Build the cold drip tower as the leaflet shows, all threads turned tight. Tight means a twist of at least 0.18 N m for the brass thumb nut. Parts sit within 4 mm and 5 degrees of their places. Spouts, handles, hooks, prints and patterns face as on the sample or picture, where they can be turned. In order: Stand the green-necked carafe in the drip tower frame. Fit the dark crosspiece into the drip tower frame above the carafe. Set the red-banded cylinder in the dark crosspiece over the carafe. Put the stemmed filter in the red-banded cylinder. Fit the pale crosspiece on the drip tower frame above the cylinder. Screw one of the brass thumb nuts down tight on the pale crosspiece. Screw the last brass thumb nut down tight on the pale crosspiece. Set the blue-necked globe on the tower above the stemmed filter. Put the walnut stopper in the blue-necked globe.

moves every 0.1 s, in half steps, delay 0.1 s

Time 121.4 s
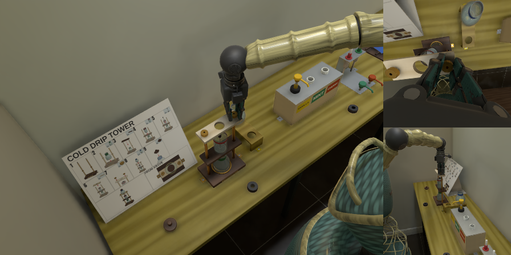C550 R515702431500600500600500508022e632621417

R501502506500604500500
R503502505500604500500
R503502505500604500500
R503502505500604498500
R503502505500596498500
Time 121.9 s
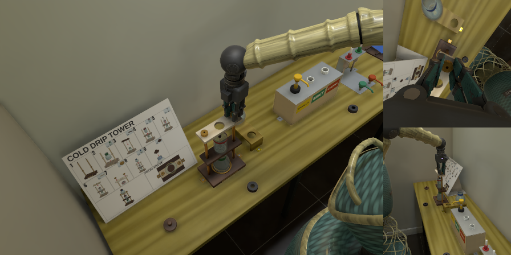C550 R515702431500600500564500423022e626607401

R503500505500562498500
hold
hold
hold
R500500502500500500500
hold
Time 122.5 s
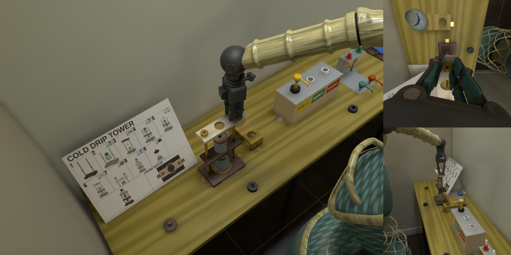C550 R515702431500600500532500405022e621602392

hold
hold
R500500500
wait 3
R500500500500500500521
hold
hold
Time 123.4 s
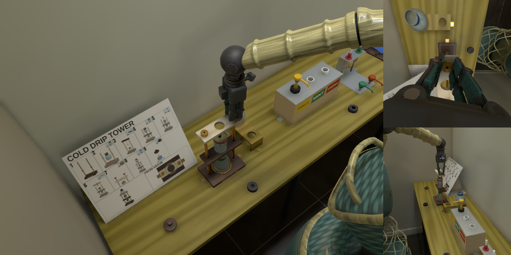C550 R515702431499600500532500405022e621602392

hold
R500500500500490500500
R500500502500452498500
R501500506500414498500
R501502504500398500500
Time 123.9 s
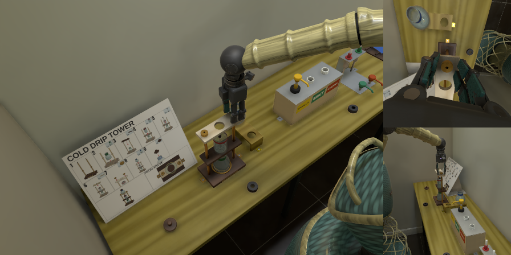C550 R515702431500600500546500411043e622603395

R502502500500396500500
R500500498500396500500
R498500498500394500500
R500500500500394500500
R500500498498396500500
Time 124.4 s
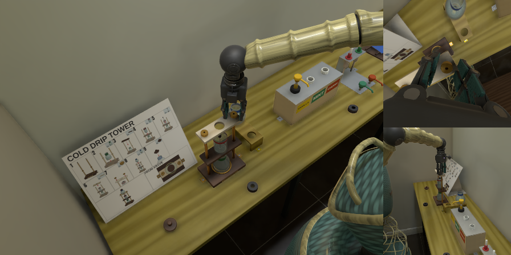C550 R515702431500600500599500487043e630617413

R500500498498396500500
R498500498500396500500
R500500500500396500500
R500500498500394500500
R500500500498394500500
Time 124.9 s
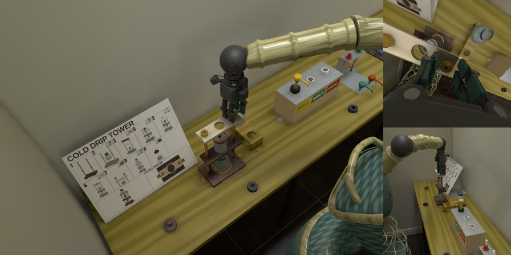C550 R515702431500600500566499575043e634630425

R500500500498396500500
R498500498500396500500
R498500498500394500500
R500500498500394500500
R500500500500396500500
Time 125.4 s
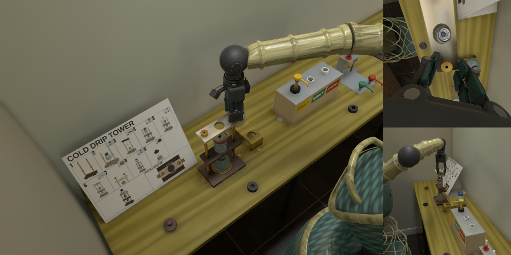C550 R515701431500600500474500597043e635643435

R500500500500396500500
R498500498498396500500
R498500498500394500500
R500500498500394500500
R500500498500396500500
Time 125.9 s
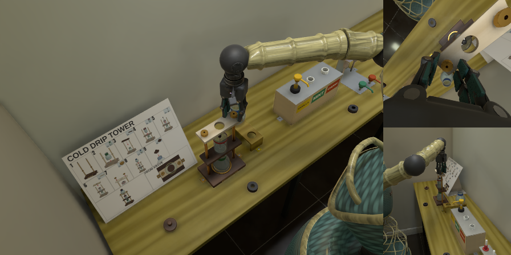C550 R515701432500600500405500532043e634654441

R500500498500396500500
R500500500500394500500
R500498498500394500500e489542518
R500500498500396500500
R498502500500406500500
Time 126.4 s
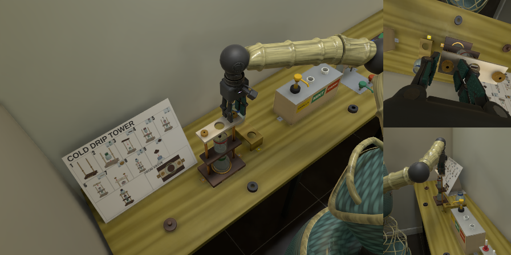C550 R516701431500600500421500439043e632665446

R498500500500442500500
hold
hold
hold
R500500500500500500472
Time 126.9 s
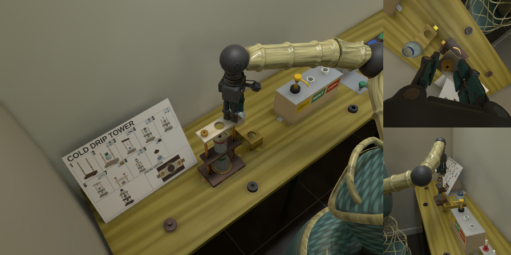C550 R515701431500600500455500411043e631669447

hold
hold
R500500500
R500500500500510500500
R500500500500548500500
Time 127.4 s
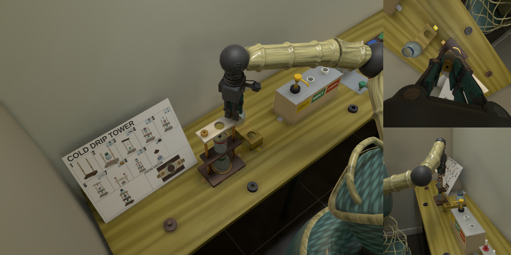C550 R515701431500600500455500411022e631669448

R500500500500584498490
R500500500500602498500e507468486
R500500500500604498500
R500500500500604498500
R500500500500604498500
